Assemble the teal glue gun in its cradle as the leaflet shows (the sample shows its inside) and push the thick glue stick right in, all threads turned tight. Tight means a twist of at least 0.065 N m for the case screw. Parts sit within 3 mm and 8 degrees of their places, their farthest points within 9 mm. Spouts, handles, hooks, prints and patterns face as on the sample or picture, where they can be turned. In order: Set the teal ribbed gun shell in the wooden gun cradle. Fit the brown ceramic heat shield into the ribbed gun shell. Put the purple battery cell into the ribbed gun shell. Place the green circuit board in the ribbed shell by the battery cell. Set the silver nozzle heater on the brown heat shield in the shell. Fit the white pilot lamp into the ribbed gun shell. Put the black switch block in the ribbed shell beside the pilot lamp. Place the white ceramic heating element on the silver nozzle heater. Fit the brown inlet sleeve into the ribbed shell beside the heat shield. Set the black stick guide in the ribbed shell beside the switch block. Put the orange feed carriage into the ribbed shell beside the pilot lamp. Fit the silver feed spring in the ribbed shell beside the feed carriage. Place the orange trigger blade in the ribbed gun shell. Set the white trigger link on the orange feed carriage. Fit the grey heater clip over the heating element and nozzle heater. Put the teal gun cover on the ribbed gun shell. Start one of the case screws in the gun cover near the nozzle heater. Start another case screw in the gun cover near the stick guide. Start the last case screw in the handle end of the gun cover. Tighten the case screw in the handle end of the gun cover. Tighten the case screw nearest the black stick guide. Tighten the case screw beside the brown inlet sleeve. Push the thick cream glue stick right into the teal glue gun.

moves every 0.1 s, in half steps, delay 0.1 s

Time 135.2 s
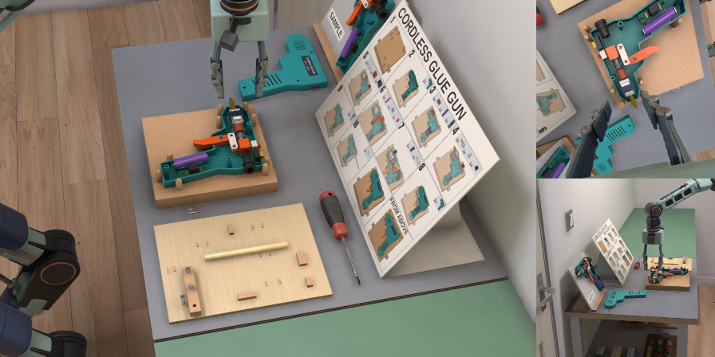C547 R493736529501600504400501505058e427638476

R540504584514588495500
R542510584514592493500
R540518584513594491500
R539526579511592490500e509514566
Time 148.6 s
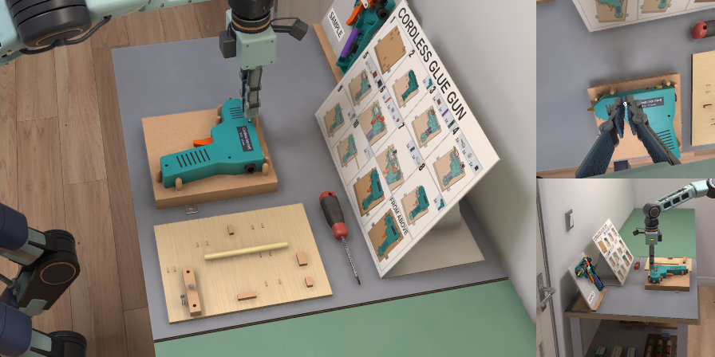C547 R496740516500600500531500405007e432648460

R500510498
R500506500
hold
R500500500
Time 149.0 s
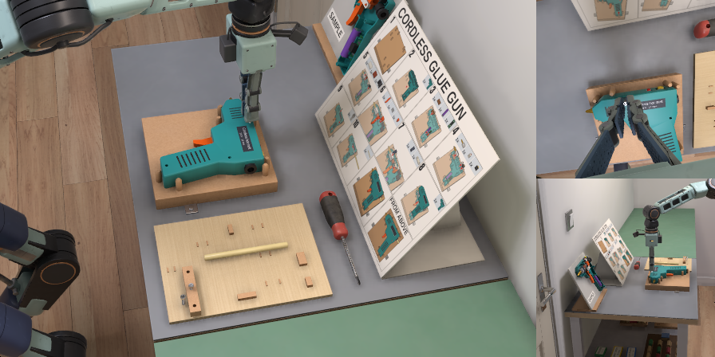C547 R496742516500600500531500405007e433648460

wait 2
R500504500502496500500
R500506500500490500500
R500510500500482500500
R500512500500478500500
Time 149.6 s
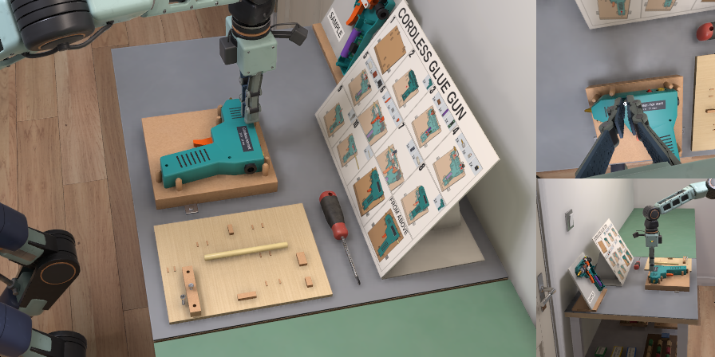C547 R496743516500600500538500408007e433649460

R500510500500482500500
R500508500
R502504500500524500500
R502504500500558500500e496492509
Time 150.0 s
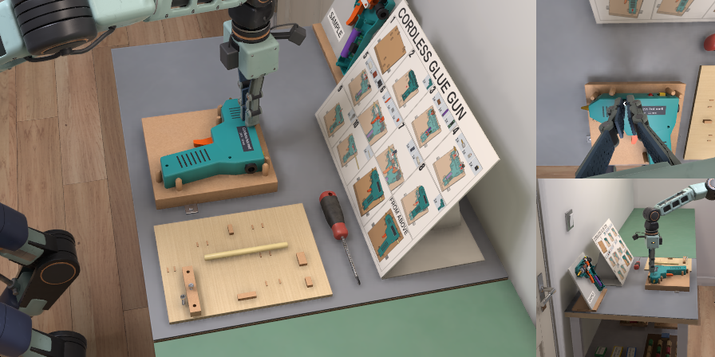C547 R496744516500600500539500408007e434650460

R500504500500588500500
R500504500500608500500
R500504500500618500500
R500504500500618500500
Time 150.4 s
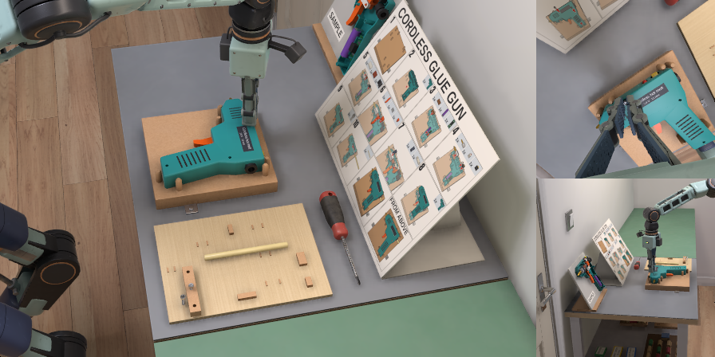C547 R496744515500600500466500406007e431645465

R500504500500618500500e489480528
R500504500500618500500
R500504500500620500500
R500504500500620500500
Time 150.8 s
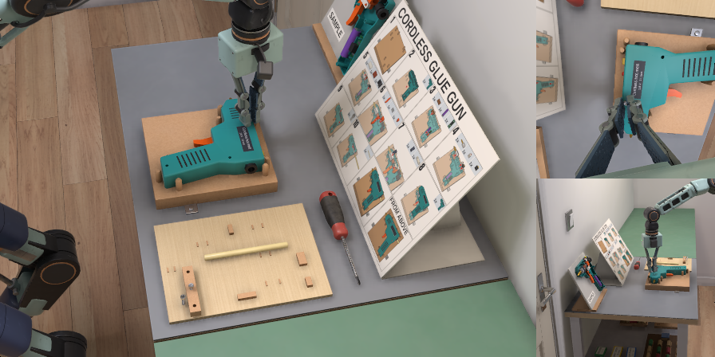C547 R496744515500600500406500467007e429641471

R500504500500618500500
R500504500500618500500e491486529
R500504500500620500500
R500504500500620500500
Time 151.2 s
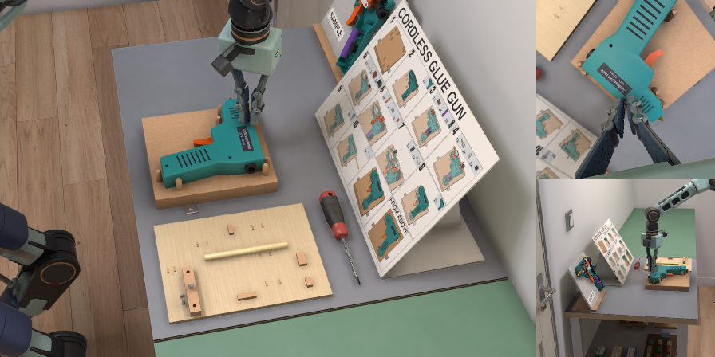C547 R496744515500600500414500552007e426637478

R500504500500620500500
R500504500500618500500
R502504500500618500500
R502504500500620500500
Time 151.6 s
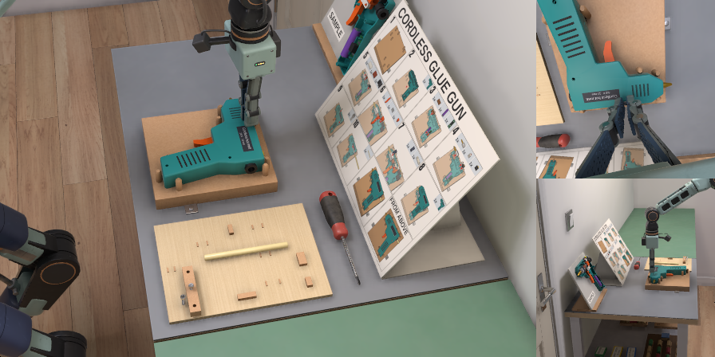C547 R496745515500600500486500599007e424635485

R502504500500620500500e494496525
R502504500500618500500
R502504500502618500500
R502504500500620500500
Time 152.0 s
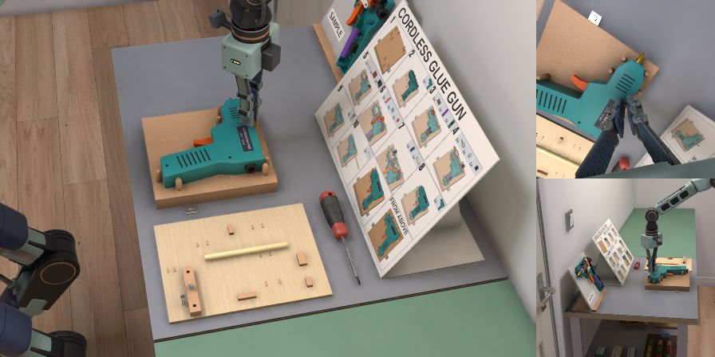C547 R496745515500600500568500574007e422634491

R502502500500620500500
R502502500500620500500
R502502500500620498500
R502502500500614500500
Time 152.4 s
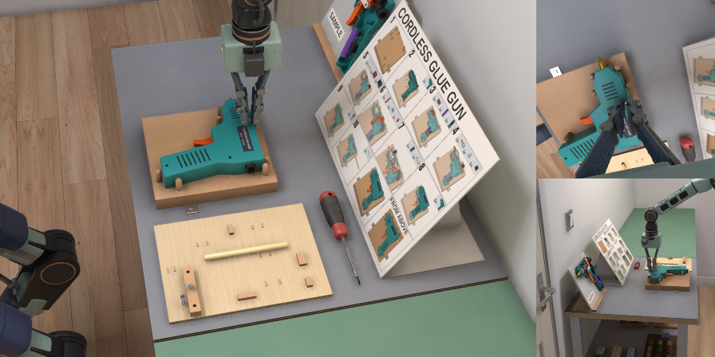C547 R496745515500600500600500493007e421634498

R502502500500598500500
R502502500500576500500e497500514
R502502500500542500500
R502502500500514500500
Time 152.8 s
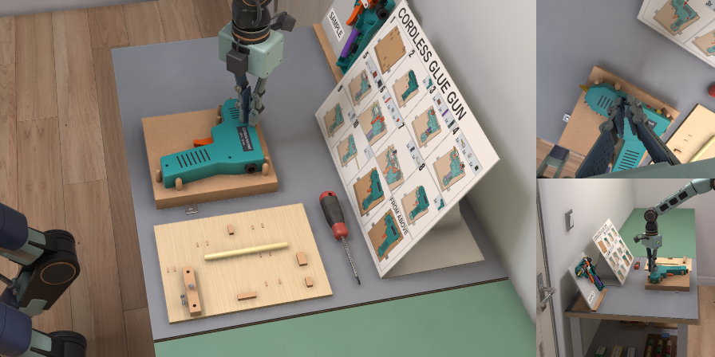C547 R496745515499600500581501441007e420634501

hold
hold
R502502500500498500509
hold
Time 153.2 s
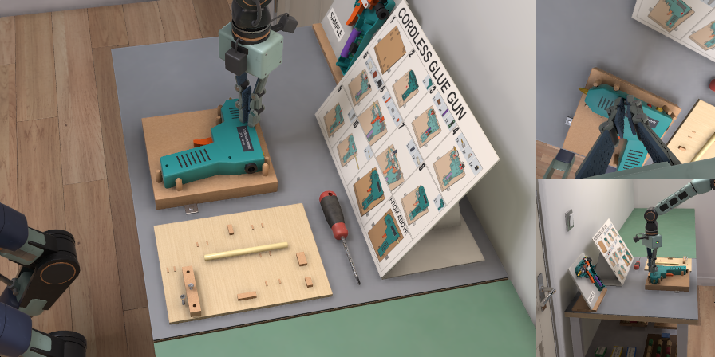C547 R496745515500600500580500440007e420634501

hold
hold
R500500500
R500484500
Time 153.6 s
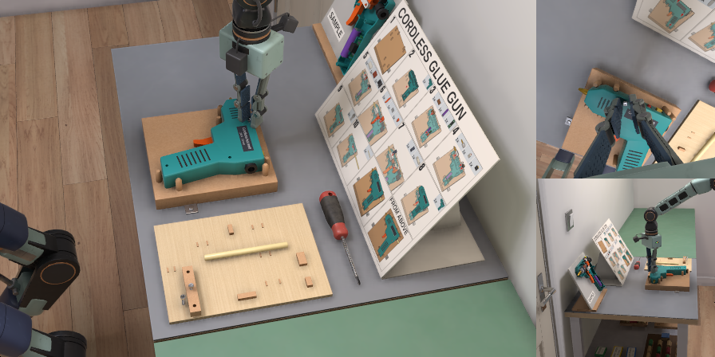C547 R497745515500600500580500440016e420634501

R497466495500496500500
R491468469500472500500
R485484441500444500500
R479494415500422500500
